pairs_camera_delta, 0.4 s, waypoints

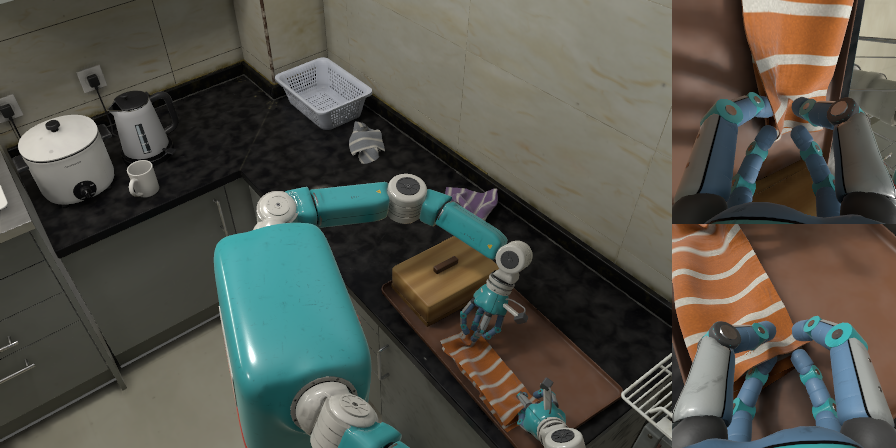R 425 388 1328, 1 -15 99, 76 64 9, 23, tips 0 -18 123, 18 0 123, 0 18 123, -18 0 123. L 332 261 1460, -34 87 36, -17 31 -93, 23, tips 0 18 123, 18 0 123, 0 -18 123, -18 0 123. Base. Camera 1259, -7 -72 -69

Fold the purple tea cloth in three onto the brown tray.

R: position x=+21 y=+1 z=-30 grip=+6 thumb thumb_x=+0 thumb_y=-3 thumb_z=+0 index index_x=+4 index_y=+0 index_z=+0 middle middle_x=+0 middle_y=+3 middle_z=+0 ring ring_x=-4 ring_y=+0 ring_z=+0 | L: position x=+17 y=-34 z=-8 rotation rx=+0.0 ry=+0.1 rz=+0.1 grip=+8 thumb thumb_x=+0 thumb_y=+4 thumb_z=+0 index index_x=+4 index_y=+0 index_z=+0 middle middle_x=+0 middle_y=-4 middle_z=+0 ring ring_x=-4 ring_y=+0 ring_z=+0 | base forward=+0 left=+0 turn_left=+0.0
